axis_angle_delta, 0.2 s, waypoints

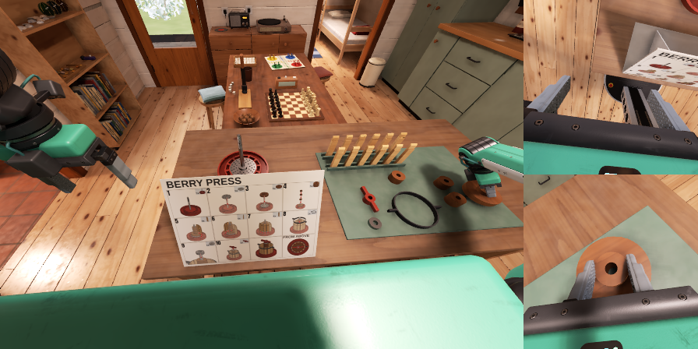R 429 -899 57, -32 -63 -70, -89 45 0, 44. L 350 296 337, 0 0 -100, 1 -100 0, 110. Base. Camera 130 -8 617, 61 -5 -79, -8 -100 0

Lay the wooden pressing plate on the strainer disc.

right position: 1.5 2.2 3.8; rotation: 0.76 0.63 0.19 0.4; gripper: 3.4
left position: -0.1 0.1 0.0; rotation: 0.24 -0.17 -0.96 0.8
base: 0.0 0.0 0.0
